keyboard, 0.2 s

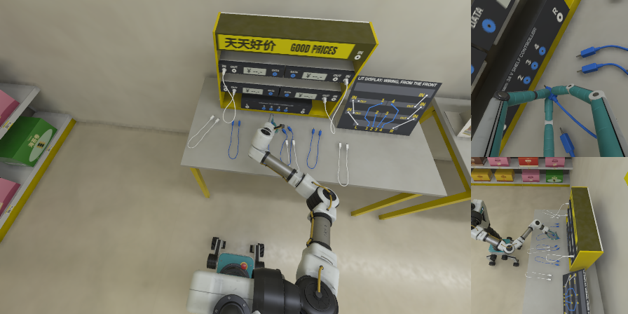R 210 900 685, 32 57 75, -10 81 -58, 5, tips 0 -5 198, 10 4 199, -10 4 199. Base. Camera 960, 0 89 45, 100 0 0

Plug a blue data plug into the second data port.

> a1 f4 w29 q5 l1 z6 middle 0 1 0
